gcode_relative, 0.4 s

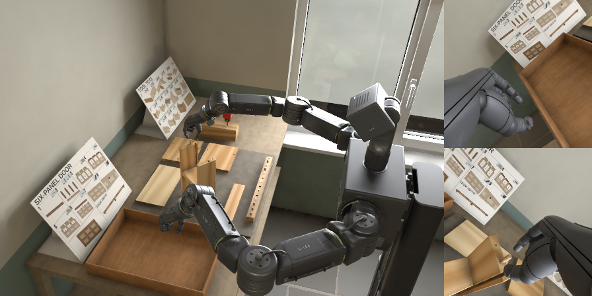R 724 -282 1120, 7 1 -100, 100 0 7, 13, tips 13 21 104, 13 58 105, 5 36 62, -8 34 55, -18 33 50. L 617 202 1103, -1 1 -100, -100 0 1, 14, tips 13 -21 104, 13 -58 106, 5 -36 63, -9 -34 56, -18 -33 50. Base. Camera 202 1109 2134, 22 -78 -58, -96 -28 2

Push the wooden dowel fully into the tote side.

T1 G91 G1 X-11.5 Y1.8 Z2.2 A-0.5 B3.6 C0.0 S13.2
T1 M100 (ring) 0.0 -0.2 1.0
T2 G91 G1 X0.0 Y0.0 Z0.0 A0.0 B0.0 C0.0 S13.5
